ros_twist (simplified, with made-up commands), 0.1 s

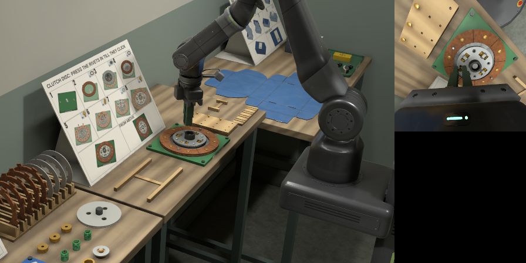R 522 -25 65, 0 0 -100, -68 74 0, 8. Base. Camera -200 1625 939, 34 -82 -45, -91 -42 7

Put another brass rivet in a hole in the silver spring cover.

twist: {linear: {x: 0.002, y: 0.015, z: -0.040}, angular: {x: 0.00, y: -0.01, z: 0.08}}
gripper: {position: 0.000}
cmd_vel: {linear: {x: 0.000, y: 0.000}, angular: {z: 0.00}}
